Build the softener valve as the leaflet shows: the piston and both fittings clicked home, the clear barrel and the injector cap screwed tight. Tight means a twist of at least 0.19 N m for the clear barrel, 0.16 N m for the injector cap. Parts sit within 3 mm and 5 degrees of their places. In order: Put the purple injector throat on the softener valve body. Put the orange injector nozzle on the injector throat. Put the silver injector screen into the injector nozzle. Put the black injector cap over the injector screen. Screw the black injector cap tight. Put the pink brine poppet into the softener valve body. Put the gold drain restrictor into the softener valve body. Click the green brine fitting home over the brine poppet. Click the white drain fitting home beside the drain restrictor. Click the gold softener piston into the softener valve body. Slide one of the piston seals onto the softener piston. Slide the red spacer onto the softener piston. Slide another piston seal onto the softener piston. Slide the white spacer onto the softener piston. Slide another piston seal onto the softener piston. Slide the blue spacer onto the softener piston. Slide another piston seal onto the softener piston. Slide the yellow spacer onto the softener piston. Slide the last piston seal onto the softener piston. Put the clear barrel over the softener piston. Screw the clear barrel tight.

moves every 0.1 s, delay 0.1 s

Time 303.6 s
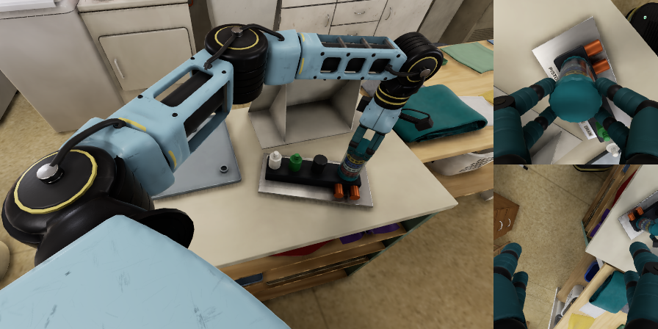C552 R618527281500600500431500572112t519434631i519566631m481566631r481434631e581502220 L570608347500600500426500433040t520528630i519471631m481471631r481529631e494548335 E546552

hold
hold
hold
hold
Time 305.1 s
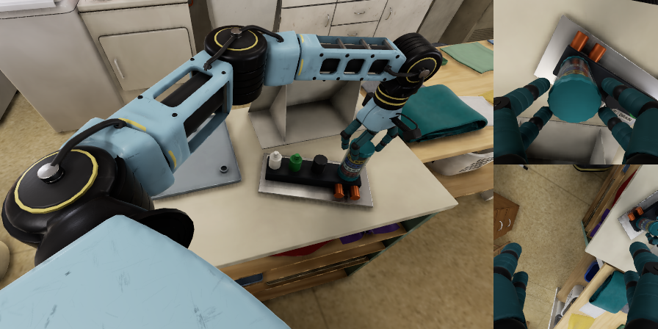C552 R618527281500600500431500572112t519434631i519566631m481566631r481434631e581502220 L570608347500600500407500463056t519536631i519464631m481464631r481536631e494549334 E546552

L499498499500464500500i500501500e503497498
L499498499500443500500
L499498499500430500500
L499498499500426500500
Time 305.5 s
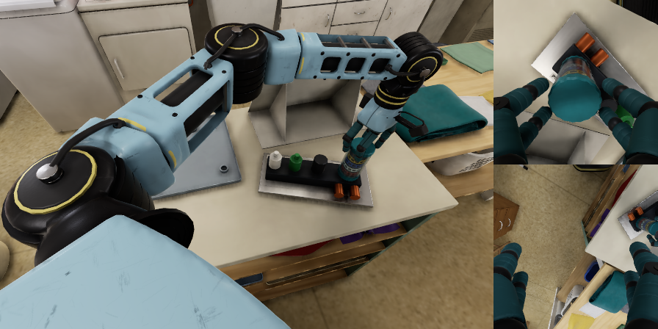C552 R618526281500600500431500572112t519434631i519566631m481566631r481434631e581503221 L570607347500600500430500428055t519536631i519464631m481464631r481536631e494547334 E546552

L499499499500425500500
L499499498500425500500
L499499498501425500500
L499499499501425500500
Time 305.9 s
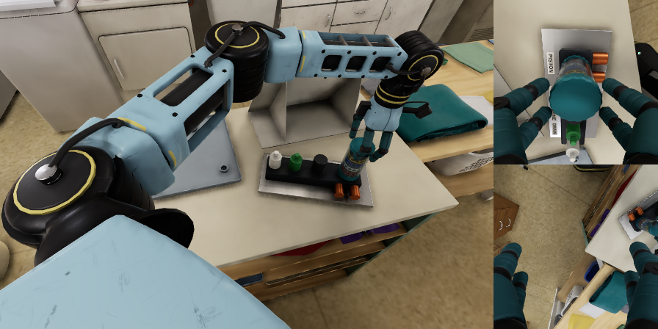C552 R618526281500600500431500572112t519434631i519566631m481566631r481434631e581503221 L570607347500600500509500400055t519536631i519464631m481464631r481536631e495547334 E546552

L499500499501425500500e503496498
L499500499500424500500
L499499499500424499500
L499499499500424499500
